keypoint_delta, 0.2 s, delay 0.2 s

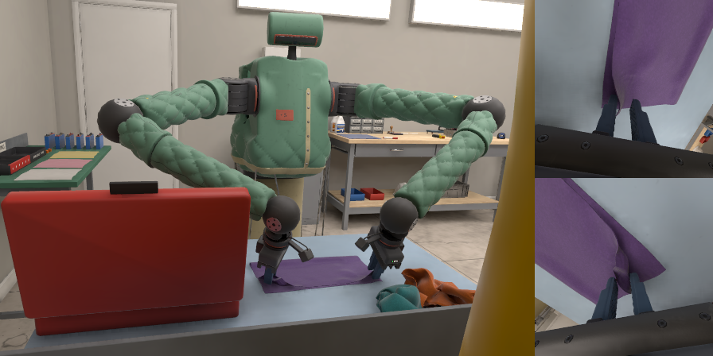R 27 480 955, -8 92 37, -35 32 -88, 20. L 312 481 1008, -8 90 42, -19 -43 88, 20. Base. Camera 504, 1 22 97, 100 -4 0

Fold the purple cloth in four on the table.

R497489491501501498501500498 L503488492499501498498501498 B500500500
